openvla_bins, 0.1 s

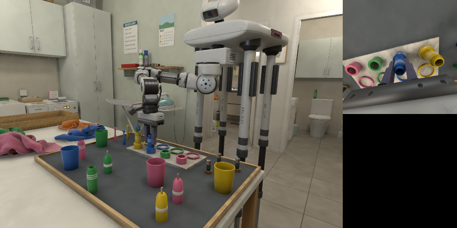R -87 111 839, -1 98 17, -77 -12 63, 26. Base. Camera 333, 2 -98 -17

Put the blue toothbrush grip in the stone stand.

128 129 128 128 128 129 91 128 128 128
